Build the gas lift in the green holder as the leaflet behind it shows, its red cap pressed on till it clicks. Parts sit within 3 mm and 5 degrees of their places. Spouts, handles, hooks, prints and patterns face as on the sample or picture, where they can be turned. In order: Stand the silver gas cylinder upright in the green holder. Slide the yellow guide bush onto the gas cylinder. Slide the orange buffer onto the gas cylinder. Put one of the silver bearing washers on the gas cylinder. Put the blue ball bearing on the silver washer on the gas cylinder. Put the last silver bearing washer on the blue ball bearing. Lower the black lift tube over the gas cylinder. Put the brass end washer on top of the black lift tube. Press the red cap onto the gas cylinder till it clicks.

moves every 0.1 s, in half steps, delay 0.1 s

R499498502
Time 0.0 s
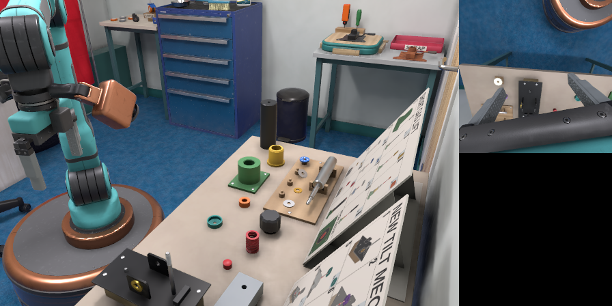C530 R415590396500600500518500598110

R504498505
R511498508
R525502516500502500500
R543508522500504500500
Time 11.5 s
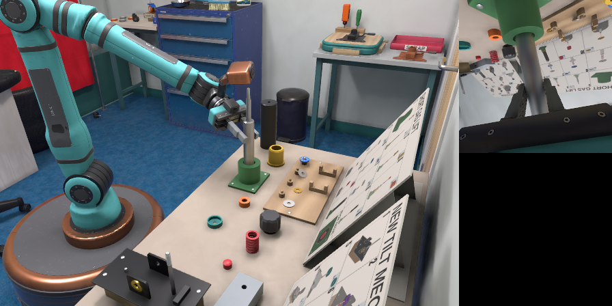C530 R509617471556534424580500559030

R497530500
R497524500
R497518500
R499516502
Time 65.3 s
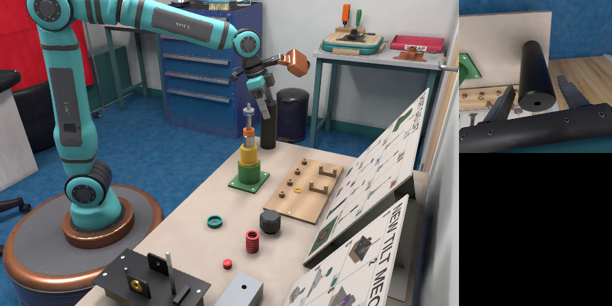C530 R527621526533594489531500595076

R500502500
hold
hold
R498498499500500500460
R498498499500500500460
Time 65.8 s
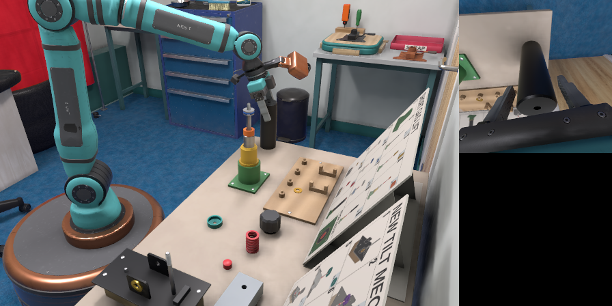C530 R528622526533594489531500595076

R498498499500500500460
R498496499500500500460
R498496499500500500490
R498496499500500500490
R497496500500500500490
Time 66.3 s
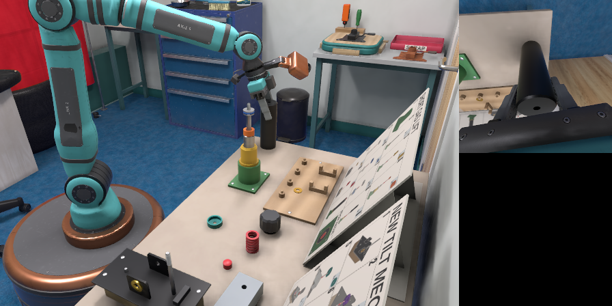C530 R528623525532594489531500595054

hold
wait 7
R498488499
R498478499
R496458495
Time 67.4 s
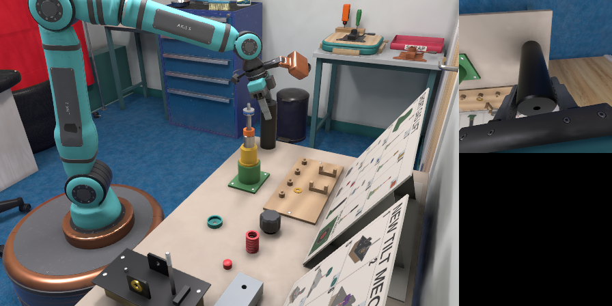C530 R528622525532594489531500595054

R496440489
R491418478
R488404466501498498500
R485390454
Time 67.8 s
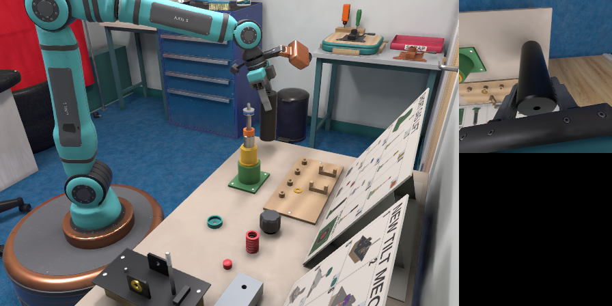C530 R527609522532594490531500595054

R481386441500496500500
R479386437
R479388434498496499500
R476390432
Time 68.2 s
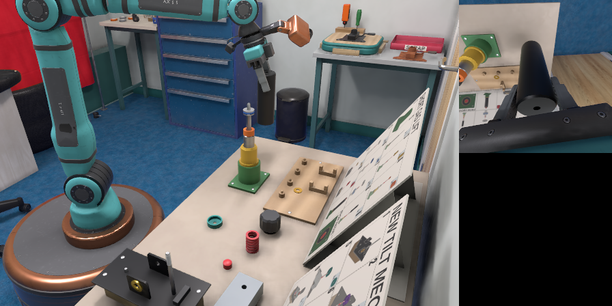C530 R524592513532594490529500596054

R474392428500496497500
R472396424
R471398421500496500500
R469404417
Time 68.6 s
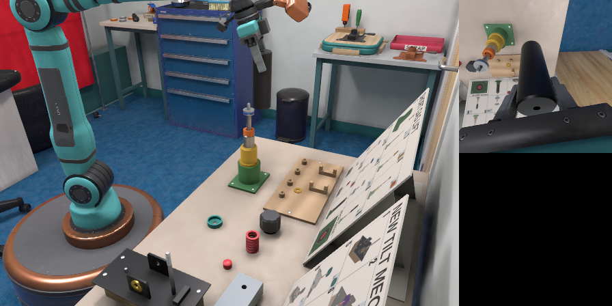C530 R520573500533594491527499596054

R467410413498496499500
R466424412
R463438415498498499500
R467464423500498500500
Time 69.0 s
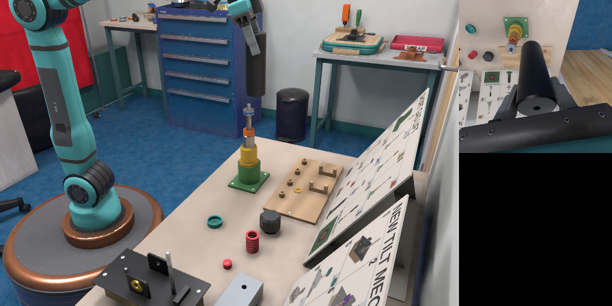C530 R513557482534594492525500597054

R472488437
R481506456
R488510476
R494506491
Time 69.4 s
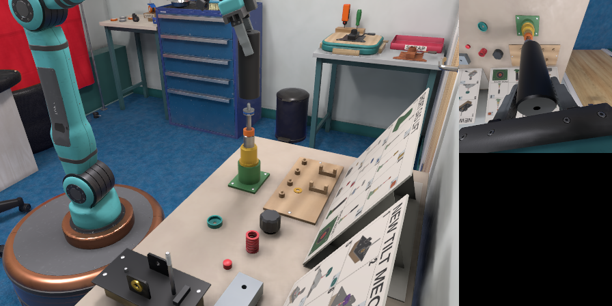C530 R509557473533594492524500597054

hold
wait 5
R498496503
hold
hold
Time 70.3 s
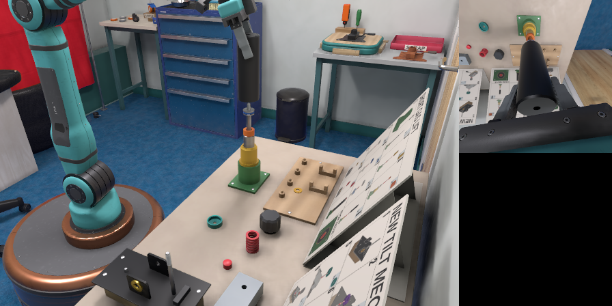C530 R509558473533594492524500597054

hold
R496502502
R496512502
R496530502
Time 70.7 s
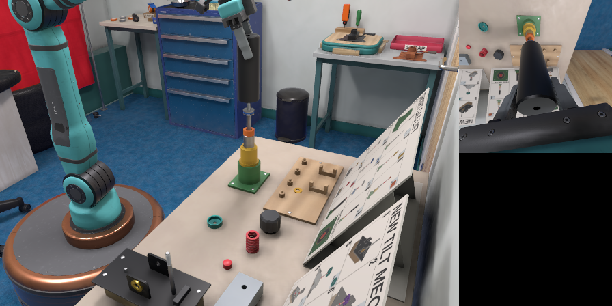C530 R509559473534594492524500597054

R497548500
R497564500
R497576500499500502500
R497582500
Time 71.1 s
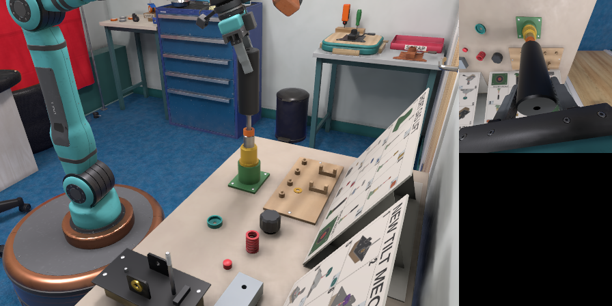C530 R509569473534594492524500597054

R497582500
R496576502
R496568502
R496552502
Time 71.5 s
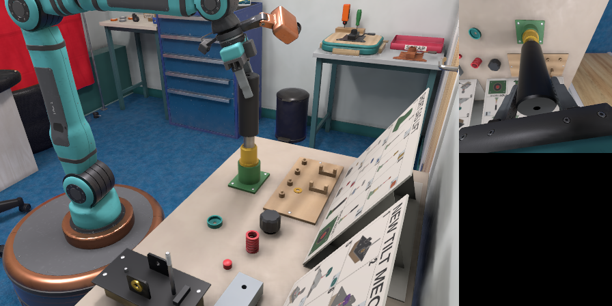C530 R509584473533594491524500597054

R497540500
R497530500
R496526502
R496526502
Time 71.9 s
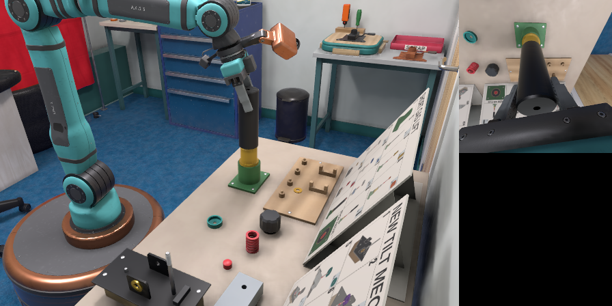C530 R509594473533594492524500597054

R499524502
R497524500
R499524502
R497518500
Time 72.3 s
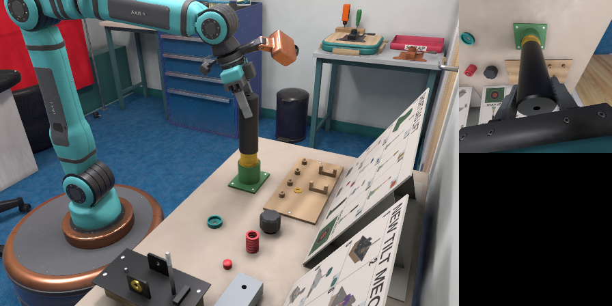C530 R509597473534594491524500597054

hold
hold
hold
R499508502
R500514500
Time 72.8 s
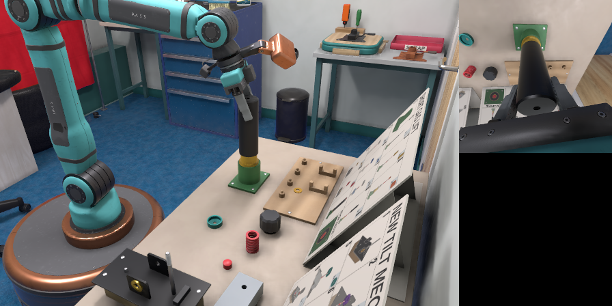C530 R509598473534594491524500597054

R500524500
R500528500
R500532500
R500532500
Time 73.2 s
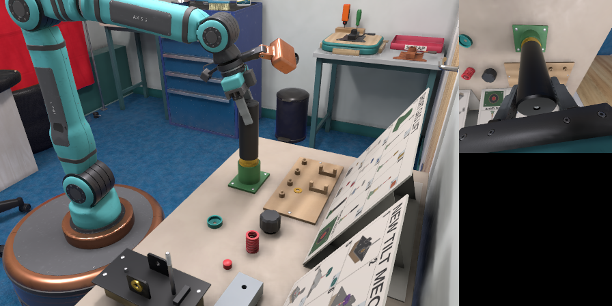C530 R509602473533594492524500597054

R500532500
R500532500
R500530500
R501534498
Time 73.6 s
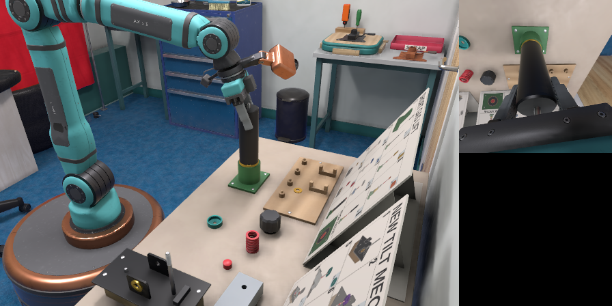C530 R509605473533594492524500597054

R501536498
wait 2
R500532500
R500526500
R499516502
R497506500
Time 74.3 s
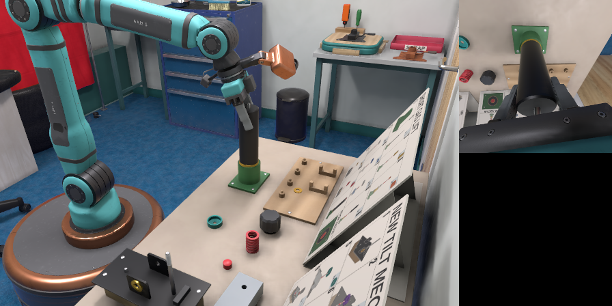C530 R509605473534594492524500597054

R497500500
R497496500
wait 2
R496498502500500500514
hold
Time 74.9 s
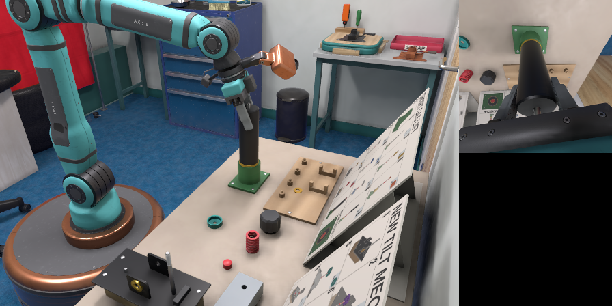C530 R509605473534594492524500597054

hold
hold
hold
hold
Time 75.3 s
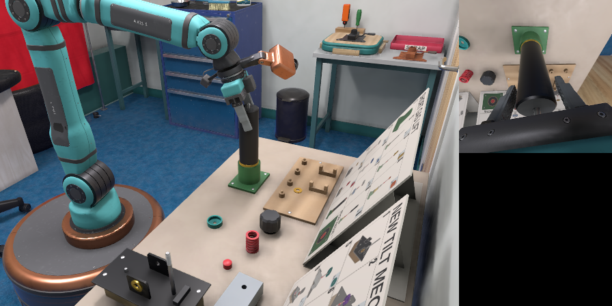C530 R509605473534594492524500597068

R497490500
R494482501
R492466501
R490452503
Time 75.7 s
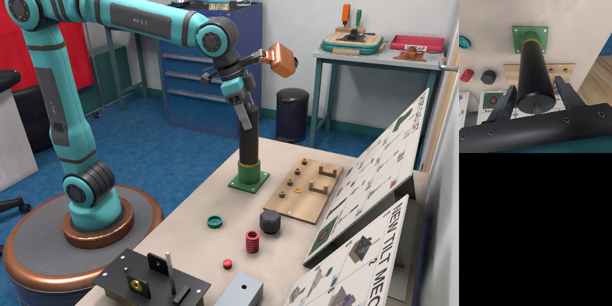C530 R509603473533594492524500597068

R489440502
R492436501
R506438495499498502500
R528444489500498503494
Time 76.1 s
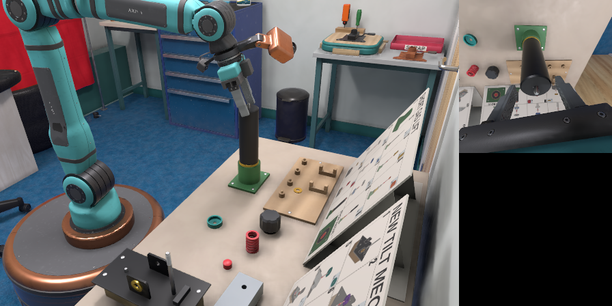C530 R507593473534594492524500597068

R559474474501496508500
R583506465503494512490
R595538459504492515500
R595556459504492515489
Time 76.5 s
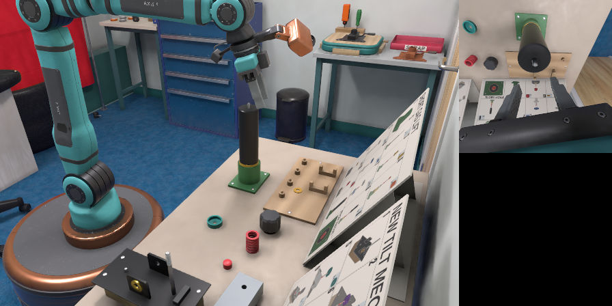C530 R519590468528596494521500598052

R586568462504490515500
R582578464502490514491
R572588467501490516500
R564596471501492516500
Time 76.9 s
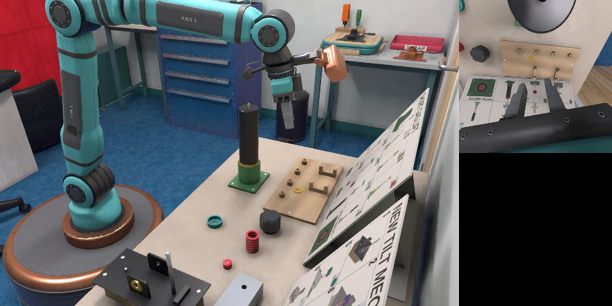C530 R535603461519598497515500599032

R551604475502492517500
R536610482504492515500
R516610489502492514500
R498602496500492513500
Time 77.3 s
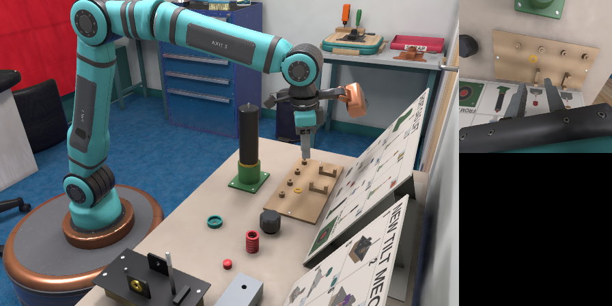C530 R544622456509600500510500600032

R484586501499494512500
R480568503500496510500
R482546504501496506500
R489528504500498503500
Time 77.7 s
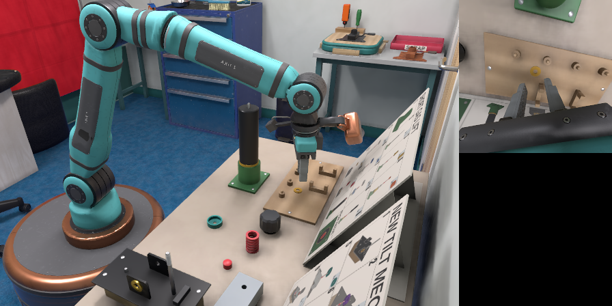C530 R542639456501600500506500600032

hold
hold
R499498502
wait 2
R499502502
R499508502
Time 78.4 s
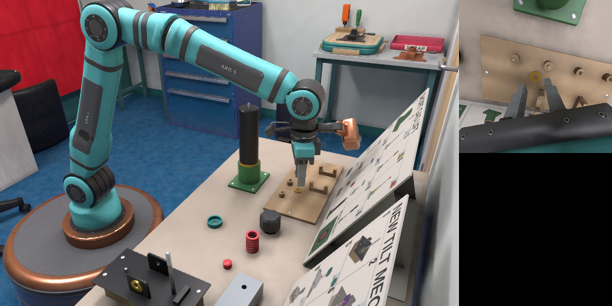C530 R541641457501600500505500600032

R499520502
R499528502
R499530502
R499526502
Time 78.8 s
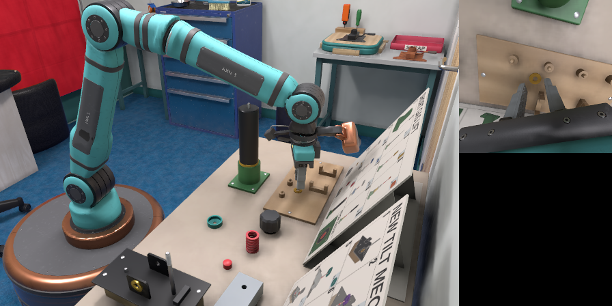C530 R541644457500600500505500600032

R497520500
R497512500
hold
R499500502
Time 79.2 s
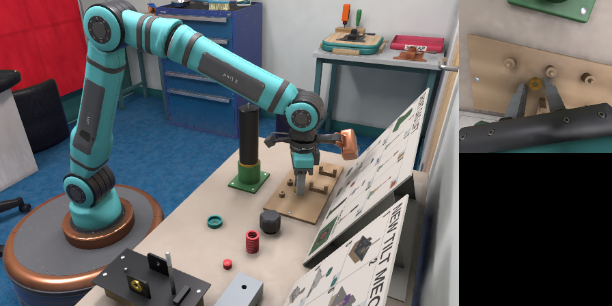C530 R541649457500600500505500600032

hold
hold
R499498502500500500469
hold
hold
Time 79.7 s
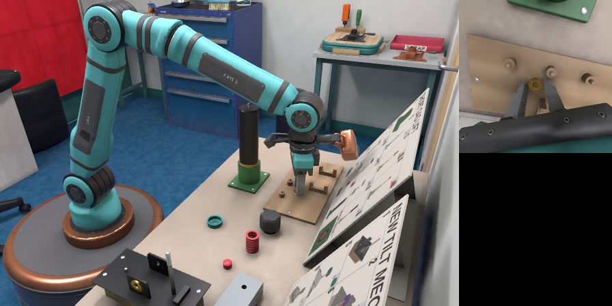C530 R541649457500600500505500600023

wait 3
R499490502
R500480500
R498460499
R498442496
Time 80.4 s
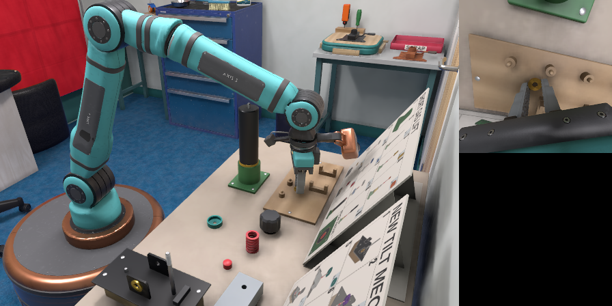C530 R541647457500600500505500600022

R493420490500504500500
R488402486500506500500
R479386484500510500500
R472378491500512500500
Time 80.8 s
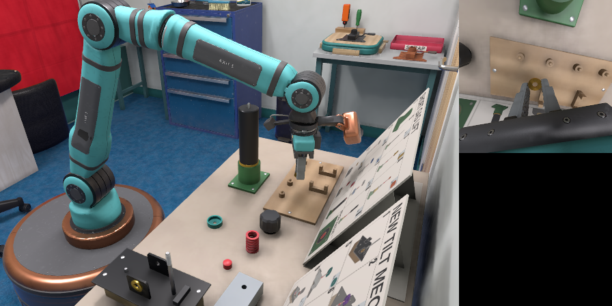C530 R540633455501600500508500600022

R463376500500514500500
R456378509499514502500
R447382521499514502500
R439388532500514500500
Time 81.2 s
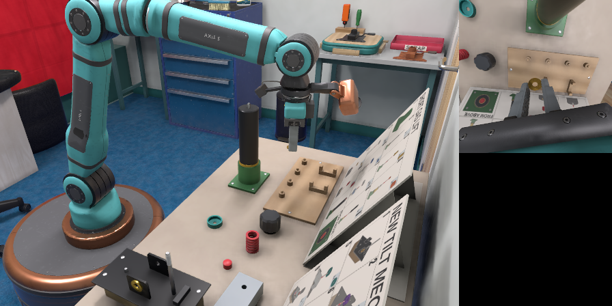C530 R532608455500600500518500598022

R433396543500512500500
R427404551500512500500
R425418557500512500500
R427434558500512500500
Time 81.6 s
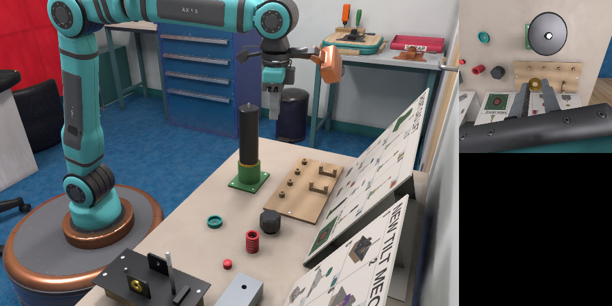C530 R521593462501600500524500597022

R435458554500510500500
R445480547502508501500
R461498533502506501500
R473506520
